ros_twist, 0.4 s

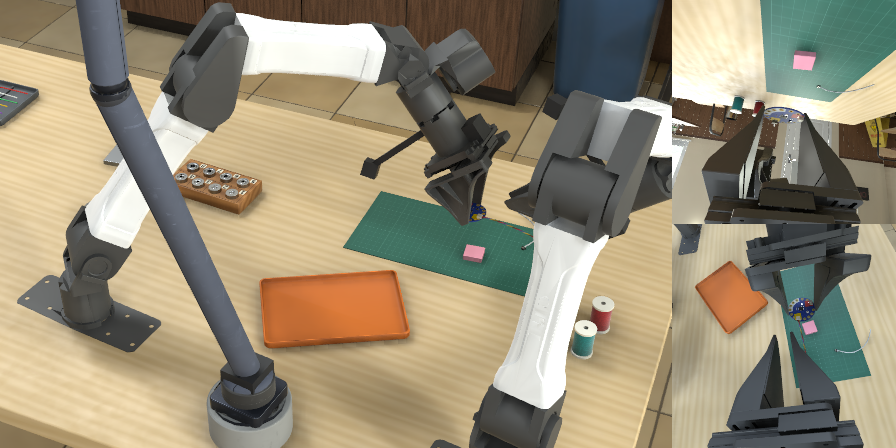R 384 -163 154, -5 76 -64, 100 8 2, 16. L 409 -88 94, 4 -63 -78, 100 6 0, 43. Camera -743 -544 1007, 69 40 -61, 50 -87 0

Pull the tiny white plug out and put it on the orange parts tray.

right_twist: {linear: {x: 0.004, y: 0.064, z: -0.013}, angular: {x: 0.01, y: 0.05, z: 0.03}}
right_gripper: {position: 0.016}
left_twist: {linear: {x: -0.038, y: 0.006, z: 0.044}, angular: {x: -0.10, y: 0.01, z: 0.19}}
left_gripper: {position: 0.033}
